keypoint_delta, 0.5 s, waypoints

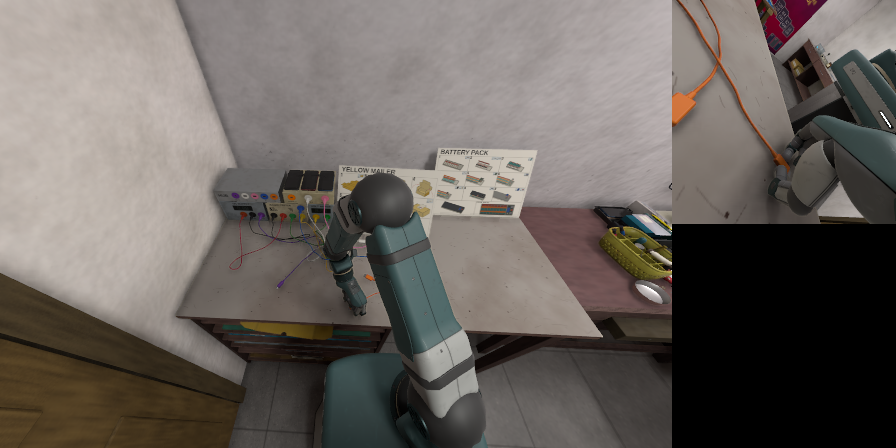R 54 760 307, -13 98 -12, 62 -1 -79, 2, tips 18 34 106, 19 57 107, 6 44 70. Base. Camera 757, 0 74 68, 100 0 0

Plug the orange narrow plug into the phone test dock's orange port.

R512506521475485448475484460t500502499i500498499m500500494 B500500500
